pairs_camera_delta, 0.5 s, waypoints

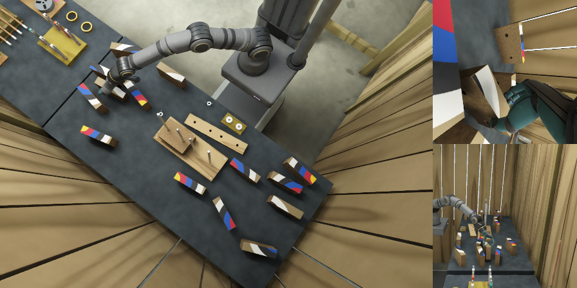R -488 -256 1264, -45 -26 85, -57 82 -5, 33, tips 13 14 105, 18 59 106, 3 61 105. Base. Camera 1296, 0 -19 -98

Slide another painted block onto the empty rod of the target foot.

position x=+95 y=+24 z=-107 rotation rx=-26.3 ry=+26.5 rz=+13.1 grip=-19 thumb thumb_x=+1 thumb_y=+26 thumb_z=-7 index index_x=-1 index_y=-16 index_z=-6 middle middle_x=+1 middle_y=-10 middle_z=-3 | base forward=+0 left=+0 turn_left=+0.0
